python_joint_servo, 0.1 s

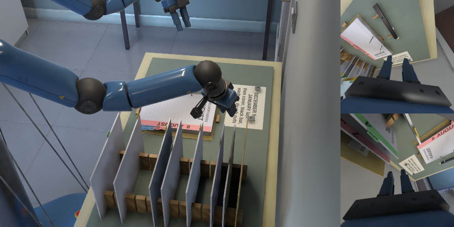R joints -9 45 56 18 -80 -43, 740 -43 270, 29 35 -89, -78 62 -1, 22. L joints 38 37 66 28 -100 -82, 595 482 244, 30 -36 -88, 76 65 0, 30. Torso joints 833. Base. Camera 651 -1073 1214, -6 73 -68, 100 3 -6
right.servo_j([-0.157, 0.788, 0.969, 0.310, -1.396, -0.747])
right.gripper.move(0.022)
left.servo_j([0.657, 0.645, 1.145, 0.492, -1.743, -1.425])
left.gripper.move(0.030)
torso.move(0.833)
base.move(0.000, 0.000, 0.000)

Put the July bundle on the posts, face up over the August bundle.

right.servo_j([-0.065, 0.811, 0.933, 0.370, -1.434, -1.001])
left.servo_j([0.657, 0.645, 1.146, 0.492, -1.743, -1.424])
